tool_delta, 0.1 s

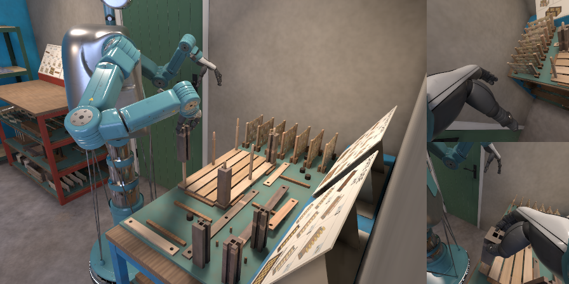R -101 388 931, -38 88 27, 57 -1 82, 31, tips 16 23 124, 21 70 125, 4 69 125. L -17 330 1388, 0 100 0, -93 0 -38, 96, tips 15 12 123, 21 -106 124, 4 -106 125. Base. Camera 655, 1 43 91, 100 -2 0

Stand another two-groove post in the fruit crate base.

R481500536500500500485t500511498i499494499m500495499 L500500500i500500500 B500500500
